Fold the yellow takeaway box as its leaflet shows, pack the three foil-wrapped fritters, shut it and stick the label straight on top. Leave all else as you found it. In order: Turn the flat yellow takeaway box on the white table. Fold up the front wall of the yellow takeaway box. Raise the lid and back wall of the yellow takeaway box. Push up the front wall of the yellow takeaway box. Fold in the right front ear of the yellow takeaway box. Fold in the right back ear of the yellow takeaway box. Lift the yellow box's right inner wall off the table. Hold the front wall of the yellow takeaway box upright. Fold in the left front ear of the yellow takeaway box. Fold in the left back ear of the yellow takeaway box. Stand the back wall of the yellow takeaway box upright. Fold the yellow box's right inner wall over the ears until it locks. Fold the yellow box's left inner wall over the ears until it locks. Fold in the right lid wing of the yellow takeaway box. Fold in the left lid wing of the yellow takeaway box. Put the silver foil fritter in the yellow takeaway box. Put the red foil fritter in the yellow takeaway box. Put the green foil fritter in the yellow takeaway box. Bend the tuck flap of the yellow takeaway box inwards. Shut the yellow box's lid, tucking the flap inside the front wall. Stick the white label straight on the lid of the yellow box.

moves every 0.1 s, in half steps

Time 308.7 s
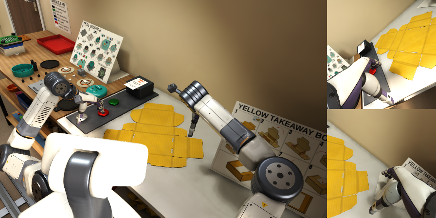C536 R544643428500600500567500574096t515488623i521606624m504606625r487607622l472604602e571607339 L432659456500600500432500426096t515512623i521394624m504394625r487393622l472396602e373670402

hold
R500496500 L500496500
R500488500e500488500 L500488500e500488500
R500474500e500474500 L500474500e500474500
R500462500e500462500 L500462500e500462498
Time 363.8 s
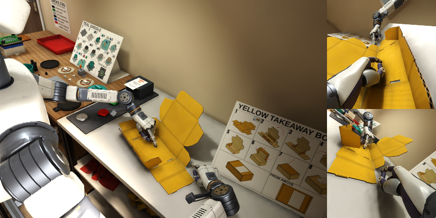C536 R547690402495592540487460591000t532578595i529610622m505540564r490538559l478538554e496658307 L494692458521596483425527561000t533422595i529390621m505460564r490462559l478462555e387650486

R481516541 Li499509503
R472516547500502500500
R468510534
R461496510500504500500i500501499 Li499510503
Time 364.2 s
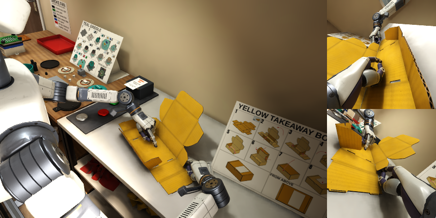C536 R542693410495591540488460591000t532578595i528609622m505540564r490538559l478538554e494660311 L494692458521596483425527561000t533422595i529389621m505460564r490462559l478462555e387650486

R455482489500508500500
R446476485500512500500i501501499
R442476494500512500500
R440480512500514500500
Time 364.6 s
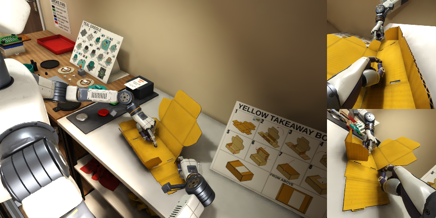C536 R531688408498592540496460591000t532578595i528610621m505540564r490538559l478538554e489661302 L494692458521596483425527561000t533422595i529390621m505460564r490462559l478462555e387650486

R443486527500514500500
R452496543502514500500
R462504553502514500500e472530535
R481512561500514500500
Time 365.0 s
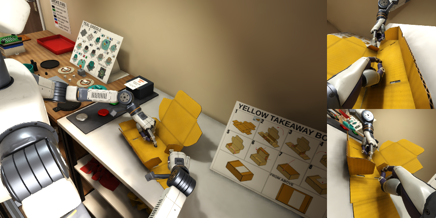C536 R522687416503591541505459591000t532578595i529609621m505540564r490538559l478538554e483665303 L494692458521596483425526561000t533422595i529390621m505460564r490462559l478462555e387650486

R495520562500512500500i501501500
R505518544500508500500 Li499509504
Ri501501500
R505494477498492500500
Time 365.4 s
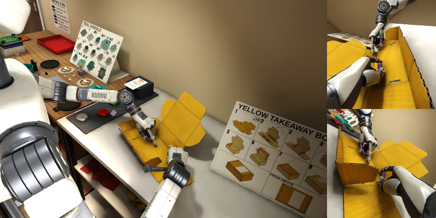C536 R522689423504591541509459591000t532578595i530610621m505540564r490538559l478538554e481668311 L494692458521596483425527561000t533422595i529390622m505460564r490462559l478462555e387650486

R508484444500480500500 Li499510503
R525484430500478500500i499500500
R541492431500482500500
R549496433494482501500i499499500 Li500509503
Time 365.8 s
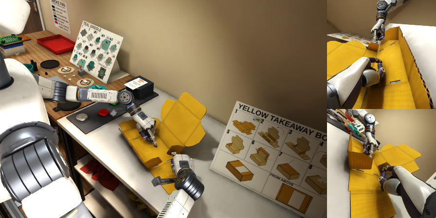C536 R527687410499591541497459591000t532578595i529611621m505540564r490538559l478538554e487662301 L494692458521596483425527561000t533422595i529390622m505460564r490462559l478462555e387650486

R548496428488476500500
R541488419484470499500
R535484411480468496500 Li499509502
R531486412475470495500
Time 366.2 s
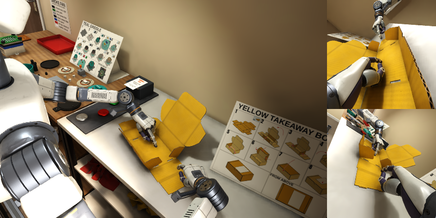C536 R534684392494596529477471593000t532578595i529610621m505540564r490538559l478538554e494653295 L494692458521596483425527561000t533422595i529390621m505460564r490462559l478462555e387650486

R531490421469474493500
R533494431465480491500
R535500442466486489500 Li499510503
R524502462475492493500
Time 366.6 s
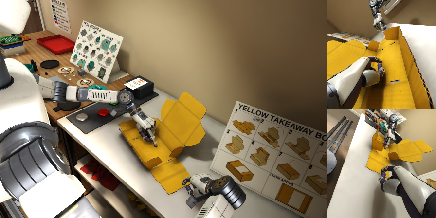C536 R541684378498600506464494593000t532578595i529610621m505540564r490538559l478538554e501644292 L494692458520596483425526561000t533422595i529390621m505460564r490462559l478462555e387650486

R512502484488496498500 Li499511504
hold
hold
R504508503491500496500
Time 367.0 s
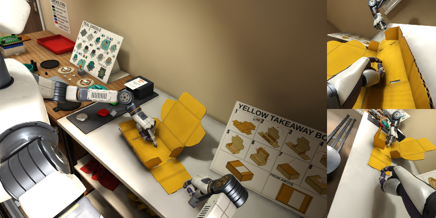C536 R541684377499600503463497593000t532578595i529610621m505540564r490538559l478538554e503643292 L494692458521596483425527561000t533422595i529390621m505460564r490462559l478462555e387650486

R505516503483500492500
R503518505485500493500
R499516504491500496500
R497512505494500499500
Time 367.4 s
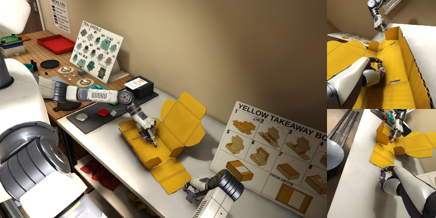C536 R541687377503600493463507593000t532578595i529610621m505540564r490538559l478538554e504643294 L494692458521596483425527561000t533422595i529390621m505460564r490462559l478462555e387650486

R496506509496500499500
R496504511500500500500
R496506511
R497506505
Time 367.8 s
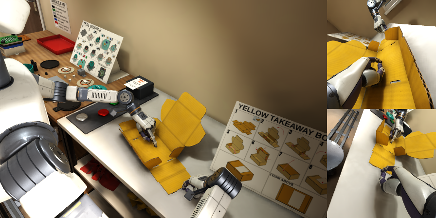C536 R541687379503600494463507593000t532578595i529609621m505540564r490538559l478538554e504643295 L494692458521596483425527561000t533422595i529390621m505460564r490462559l478462555e387650486

R500506502502500502500
R500514500515498507500
R500522498528498512500
R501524496534500513500i500501500
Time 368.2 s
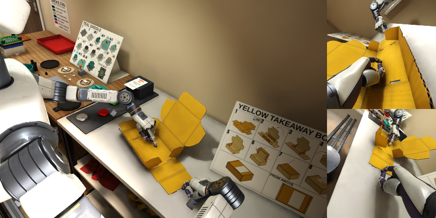C536 R540689379497600507462493592000t532578595i528609621m505540564r490538559l478538554e502645294 L494692458521596483425527561000t533422595i529390621m505460564r490462559l478462555e387650486

R502524498534500513500
R502522502534500513500
R499520504534500513500
R499516504530502512500i500503499
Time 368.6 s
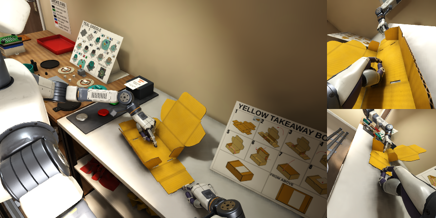C536 R540693379488595530464468588000t532578595i528607622m505540564r490538559l478538554e496650294 L494692458521596483425527561000t533422595i529390621m505460564r490462559l478462555e387650486

R499510506526500512500
R498504508521500508500
R498498508513500505500i501505498 Li500510503
R499498506507500504500i501507498
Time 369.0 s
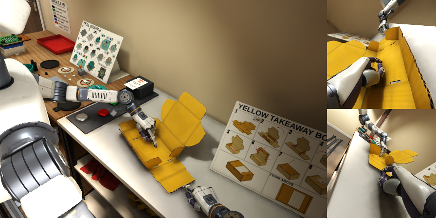C536 R540693380484589542466455583000t532578595i528606623m505540564r490538559l478538554e494654295 L494692458521596483425527561000t533422595i529391621m505460564r490462559l478462555e387650486

hold
Ri501508497
R499500506i501506498
Ri501507497 Li499509503
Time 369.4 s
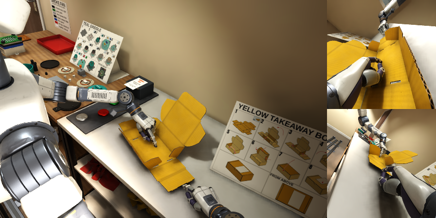C536 R539693380483589542467454582000t532578595i529608623m505540564r490538559l478538554e494654296 L494692458521596483425527561000t533422595i529391621m505460564r490462559l478462555e387650486

R498496508
R492480517507500504500
R484462527515500505500
R478454536517500508500i500506497
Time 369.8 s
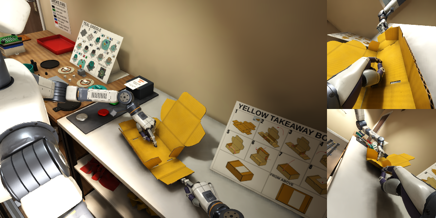C536 R537688384480585548468448579000t532578595i529613621m505540564r490538559l478538554e493655296 L494692458521596483425527561000t533422595i529391622m505460564r490462559l478462555e387650486

R480450537515500505500i500503498
R480454537515500505500 Li499509503
R477458540513500505500i500501499
R475464544513500507500 Li499508503
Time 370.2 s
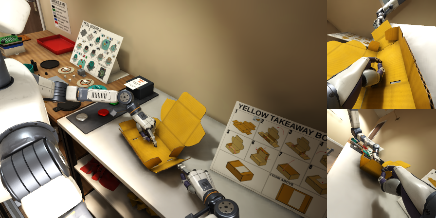C536 R532678392477579556470439573000t532578595i529613620m505540564r490538559l478538554e492657298 L494692458521596483425527561000t533422595i529391622m505460564r490462559l478462555e387650486

R471468549511500506500
R471474551
R469476553
R468480555496500497500
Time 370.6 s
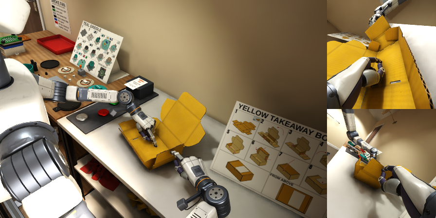C536 R526672402476577559471436571000t532578595i529613620m505540564r490538559l478538554e491659302 L494692458521596483425527561000t533422595i529390622m505460564r490462559l478462555e387650486

R469486553495500497500
R480492535i501501500 Li500508502
R493498515498502500500
Ri501500501
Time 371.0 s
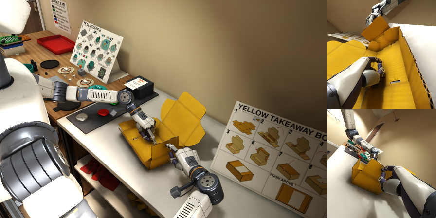C536 R522671408477579557470438573000t532578595i530614620m505540564r490538559l478538554e491660304 L494692458521596483425527561000t533422595i529390621m505460564r490462559l478462555e387650486

Ri500498501
Ri499497502
R505504497i499496501
R518510473502500502500i500498501
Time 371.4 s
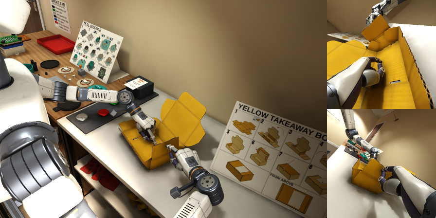C536 R523671407477579557471438573000t532578595i529610622m505540564r490538559l478538554e491660304 L494692458521596483425527561000t533422595i529390621m505460564r490462559l478462555e387650486

R535516450504500503500i500500499
R542522437i500499500e501486474
R542526435498500500500 Li499508503
R542520437495500497500
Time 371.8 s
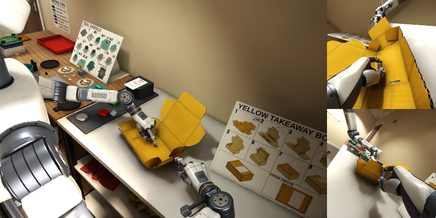C536 R531675395477578558471438573000t532578595i529609622m505540564r490538559l478538554e491658299 L494692458521596483425526561000t533422595i529390621m505460564r490462559l478462555e387650486

R542512437491498496500i500501500
R542496437487498495500
R541480441485496495500
R538454453485492493500
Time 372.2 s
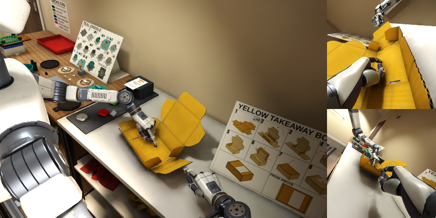C536 R539673382479584551467445577000t532578595i529610622m505540564r490538559l478538554e494652294 L494692458521596483425527561000t533422595i529390621m505460564r490462559l478462555e387650486

R532442466485488493500
R520456482491490496500
Li500509503
hold
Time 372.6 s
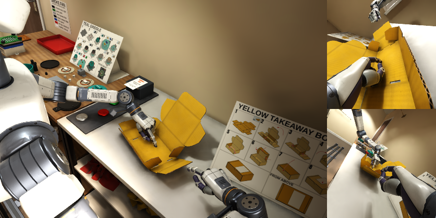C536 R542666378478587545462450578000t532578595i529610622m505540564r490538559l478538554e500646293 L494692458521596483425527561000t533422595i529390621m505460564r490462559l478462555e387650486

hold
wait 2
Rt500494507i499500500m500499504r500499501
Rt497473523i496498502m500500522r500495511l501498503
Rt490439531i494497502m499526552r499509545l501498528
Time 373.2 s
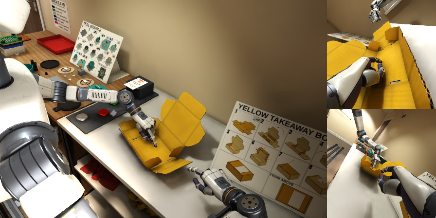C536 R542666378478587545462450578000t531563610i526610622m505538578r490534566l479536557e500646293 L494692458521596483425527561000t533422595i529390621m505460564r490462559l478462555e387650486

Rt488428522i494496502m499559555r497546561l498521551
Rt486439507i496497501m499558536r498571547l492560546
Rt490462497m500538510r498561518l493568519
Rm500519500r500531500l498541498
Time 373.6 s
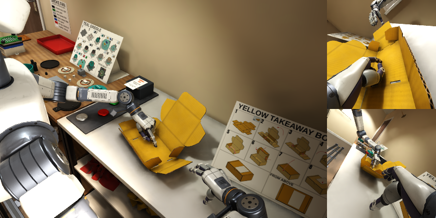C536 R542666378478587545462450578094t516492624i521606624m504598626r487601623l472595607e500647293 L494692458521596483425527561000t533422595i529390621m505460564r490462559l478462555e387650486

Rr500510498l500514494
Rl500507497
R497500505498504500500t500505501i500492502m500493500r500495500l499494502
R475494523496516501500t500511501i500483501m500488500r500488500l499488504
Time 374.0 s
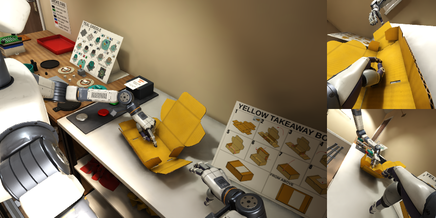C536 R541666379479587545463451579095t515491624i521601625m504601625r488603622l473593608e500647293 L494692458521596483425527561000t533422595i529390621m505460564r490462559l478462555e387650486

R448488542492530500500t500515501i500485501m500488500r500488500l500488503e468500457 Li499509503
R432482553490536500500t500512500i500489500m500488500r500488500l500489500
R429480555490538500500t500511500i500488500m500488500r500488500
R431482555490540500500t500512500i500488500m500488500r500488500 Li499508503
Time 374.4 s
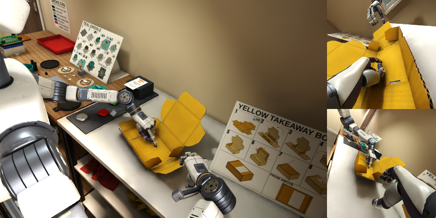C536 R528663389490590542485457589061t515507624i521583626m504585625r488586622l473578610e494646285 L494692458521596483425527561000t533422595i529390621m505460564r490462559l478462555e387650486

R431482557490540500500t500512500i500489500m500488500r500488500
R429482557492538500500t500511500i500495500m500489500r500488500l500496500
R429482557492538500500t500509500i500495500m500495500r500495500e498522520
R431482557490538500500t500503500i500496500m500496500r500495500l500497500e493550552
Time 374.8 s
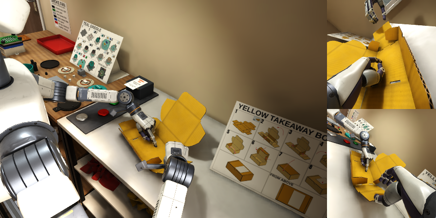C536 R514659400501593537509463593038t515520625i521574626m504574625r488575622l473575609e493646284 L494692458521596483425527561000t533422595i529390621m505460564r490462559l478462555e387650486

R433482558490540500500t500499500i500499500m500499500e490570580
R433484558490542500500t500505499i500496499m500496499e485578603
R433488558492542498500t500500499i500499500m500499500e477578620
R433498556496540497500t501507499i500496499m500498499e457574620
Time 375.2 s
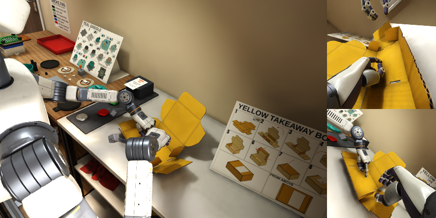C536 R500656412511595529535469588034t515522624i521571625m504571625r488572622l473574609e490661303 L494692458521596483425527561000t533422595i529390622m505460564r490462559l478462555e387650486

R431512555501540494500t500499500i500501500m500501500e432570608
R432528551508540493500e409564583
R430538551510538490500t500498501
R431544549512538490500
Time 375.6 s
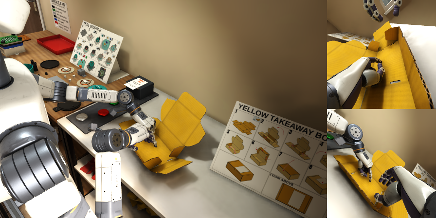C536 R486661422523593530556462574035t515522624i521571625m504572625r488572622l473574609e473674322 L494692458521596483425527561000t533422595i529390622m505460564r490462559l478462555e387650486

R433542549513536488500
R444544545510532490500e407520534
R459548540508528491500e431512527
R486546530505518495500e465504511
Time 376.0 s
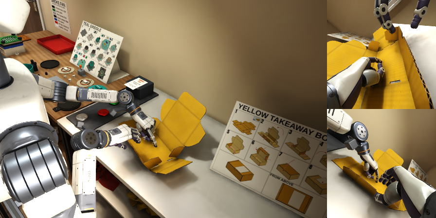C536 R475670431535589530568454558034t515522625i521572625m504572625r488572622l473574609e453679329 L494692458521596483425527561000t533422595i529390621m505460564r490462559l478462555e387650486

R506544520e493502496
R520542512
R520542510
R515526507 Li500509502
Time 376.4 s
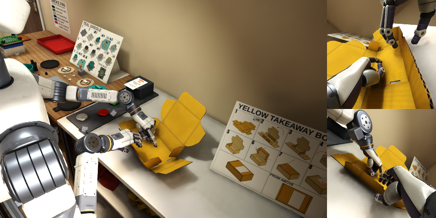C536 R478679434536588530568453556034t515522625i521572625m504572625r488572622l473574609e453679328 L494692458521596483425527561000t533422595i529390622m505460564r490462559l478462555e387650486

hold
hold
hold
R502502500t500506500i500496501m500496501r500495500l500495500 Li499510503
hold
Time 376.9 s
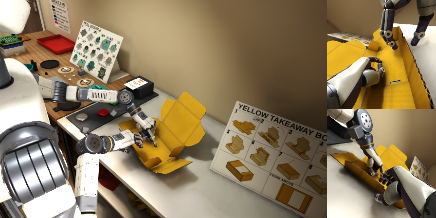C536 R478679434536588530568453556033t515523625i521571625m504571625r488571622l473573609e453679328 L494692458521596483425526561000t533422595i529390621m505460564r490462559l478462555e387650486

Rt500506500i500495500m500495500r500495500l500495500
Rt500505500i500493500m500494500r500495500l500495500
Rt500505500i500493500m500494500r500495500l500495500 Li499510504
Rt500504500i500494500m500495500r500495500l500495500
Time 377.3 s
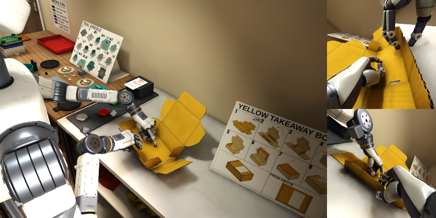C536 R478679434536588530568453557018t515530625i521563626m504564626r488564622l472566609e453679328 L494692458521596483425526561000t533422595i529390621m505460564r490462559l478462555e387650486

Rt500505500i500493500m500494500r500495500l500495500
Rt500505500i500493500m500494500r500495500l500495500 Li500509503
Rt500505500i500493500m500494500r500495500l500495500
Rt500505499i500493499m500494499r500495500l500495500
